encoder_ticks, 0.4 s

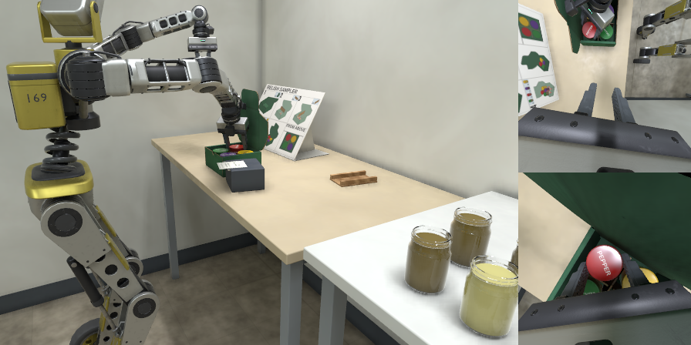R joints 91 -3 -117 56 100 -47 14, 567 81 875, 26 26 -93, 71 -70 0, 59. L joints 116 41 -98 64 116 -103 -74, 517 263 1155, -5 -20 -98, -98 20 0, 29. Torso joints 421. Base. Camera -40 -1206 1250, 46 83 -32, 88 -48 0
3080,2011,721,2689,3190,1512,2210,59,3364,2509,928,2781,3368,875,1208,29,421,0,0,2048

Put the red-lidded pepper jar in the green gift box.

3070,2011,721,2685,3185,1518,2203,69,3364,2509,928,2780,3368,875,1208,29,421,0,0,2048
